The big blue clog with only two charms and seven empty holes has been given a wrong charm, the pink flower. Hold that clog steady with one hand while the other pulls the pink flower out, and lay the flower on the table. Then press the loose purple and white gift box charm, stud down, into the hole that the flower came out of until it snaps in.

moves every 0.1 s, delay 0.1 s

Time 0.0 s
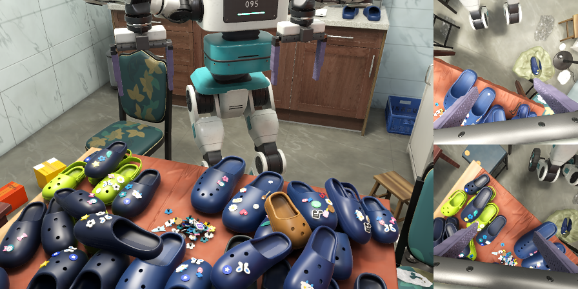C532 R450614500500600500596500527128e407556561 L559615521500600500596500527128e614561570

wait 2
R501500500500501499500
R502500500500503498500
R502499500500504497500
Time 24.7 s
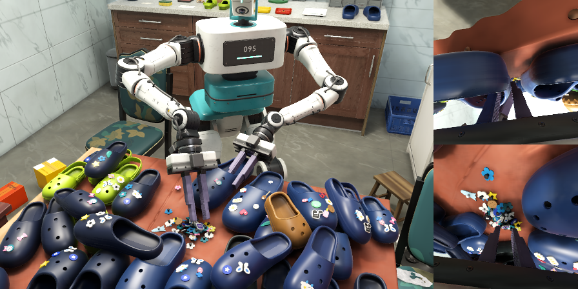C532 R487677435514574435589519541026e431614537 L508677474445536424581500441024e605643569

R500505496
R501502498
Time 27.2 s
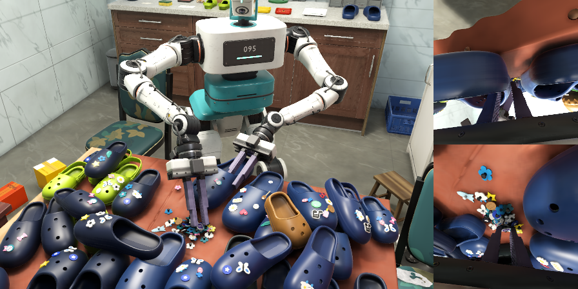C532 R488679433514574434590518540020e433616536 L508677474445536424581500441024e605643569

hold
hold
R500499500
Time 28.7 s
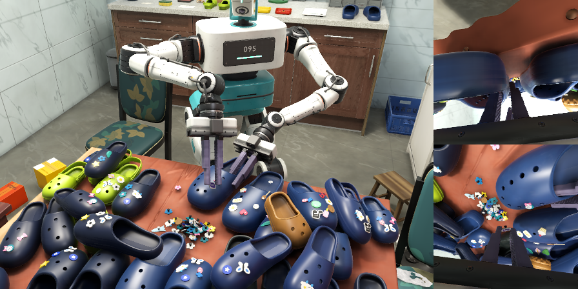C532 R497659452498582443594521527020e438602536 L508677474445536424581500441018e605643569

R517506530507509503500
R514509527504504502500
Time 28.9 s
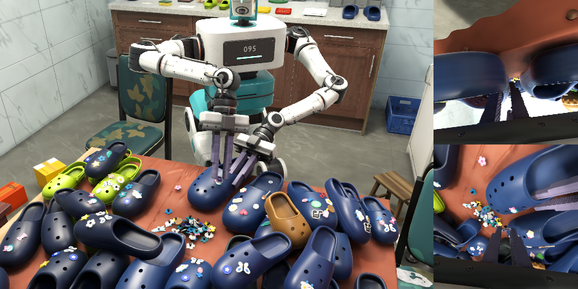C532 R502660459490586449596523519020e445601534 L508677474445536424581500441018e605643569

R510510520
R507509514 L500500500
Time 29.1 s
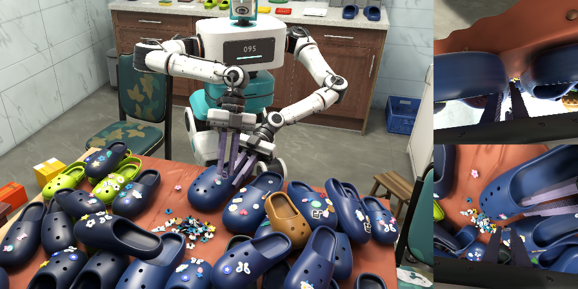C532 R505662465487587452596524516020e448600533 L508677474445536424581500441018e605643569

R503505508500500500500
hold
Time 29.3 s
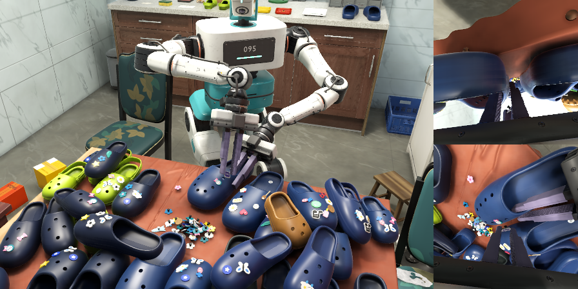C532 R506664469486587452596524516020e448601533 L508677474445536424581500441018e605643569

hold
hold
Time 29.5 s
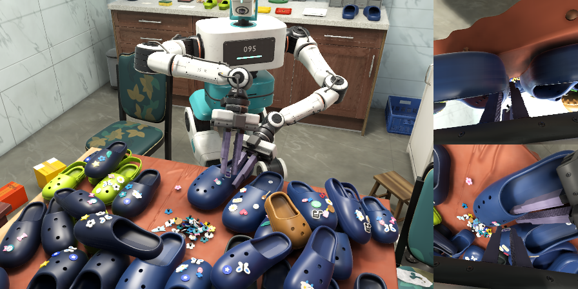C532 R507664469486587452596524516020e448601533 L508677474445536424581500441018e605643569

R499503500500501501500
R497506500501502502500
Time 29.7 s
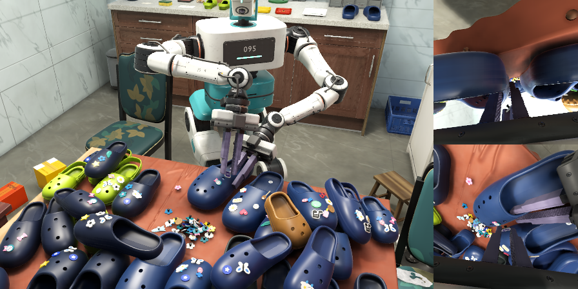C532 R507664469486587452596524516020e448601533 L508677474445536424581500441018e605643569

R497507501501501502500
R497506501500500502500
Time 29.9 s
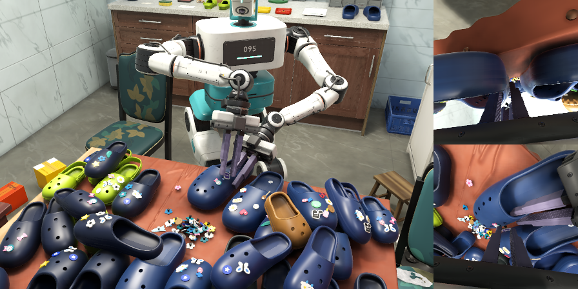C532 R506666469484587453596526515020e449601532 L508677474445536424581500441018e605643569

R497506501e501498500
R498505501
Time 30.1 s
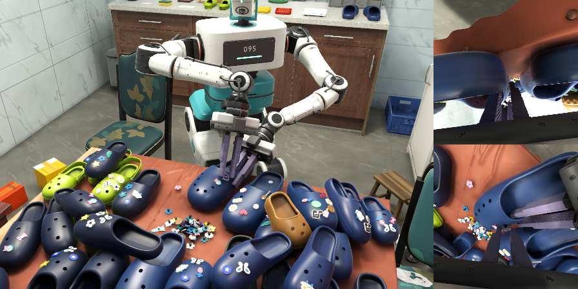C532 R505667470483587453595527515020e449602532 L508677474445536424581500441018e605643569

hold
hold
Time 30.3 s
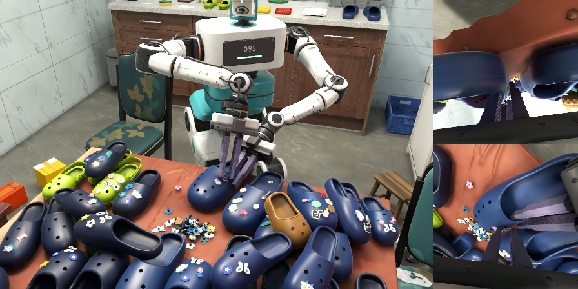C532 R505668470483587453595527515020e449601532 L508677474445536424581500441018e605643569

hold
R500500500500500500508
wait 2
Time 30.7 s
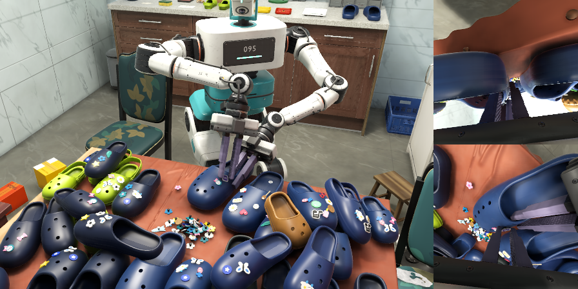C532 R505668470483587453595527515020e449601532 L508677474445536424581500441018e605643569

hold
hold
